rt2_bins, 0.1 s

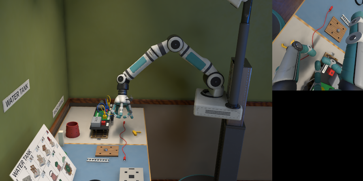R 616 250 130, -9 46 -88, 99 -5 -12, 24, tips 0 -20 133, 113 -37 129, 12 16 132, -12 16 133, -112 -37 129. Base. Camera 165 1856 902, 21 -92 -33, -97 -23 3

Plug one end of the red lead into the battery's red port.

0 121 147 126 119 124 145 217 128 128 128 128 128 128 128 128 128 128 128 128 128 128 128 128 128 128
